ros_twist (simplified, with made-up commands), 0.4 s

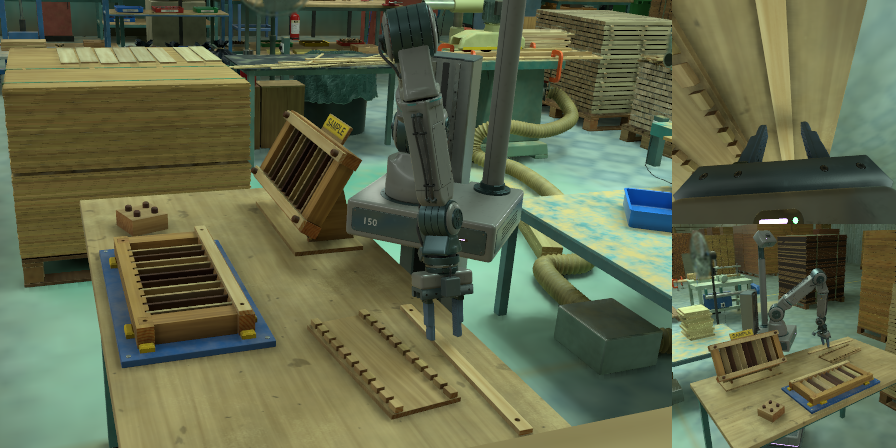R 408 193 35, 19 19 -96, -70 71 0, 47. Base. Camera 1730 534 754, -86 -38 -35, -42 91 4

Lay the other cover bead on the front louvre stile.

twist: {linear: {x: 0.000, y: 0.000, z: -0.042}, angular: {x: 0.00, y: 0.00, z: 0.00}}
gripper: {position: 0.047}
cmd_vel: {linear: {x: 0.000, y: 0.000}, angular: {z: 0.000}}
